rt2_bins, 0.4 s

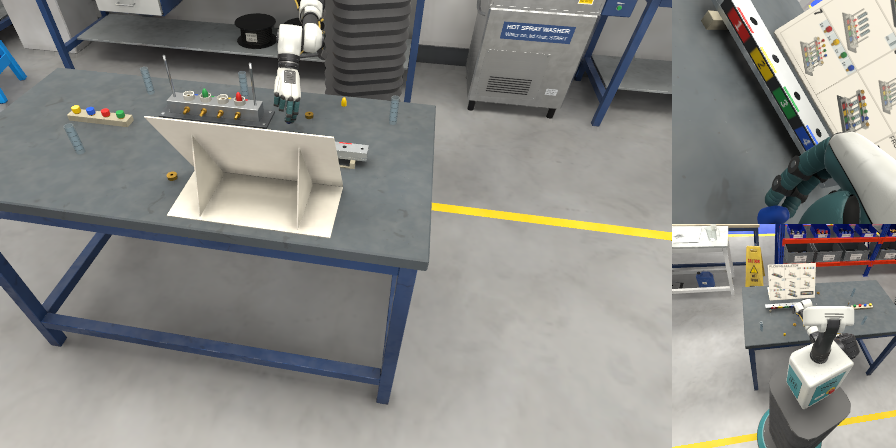R 630 -389 899, 0 -21 -98, 100 0 0, 11, tips 15 33 124, 24 59 126, 6 58 125, -10 40 59, -21 40 54. Base. Camera 1848 -468 1663, -69 13 -71, 18 98 1

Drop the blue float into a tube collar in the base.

0 128 124 133 128 128 128 255 128 128 128 128 128 128 128 128 128 127 129 127 128 129 126 128 128 128
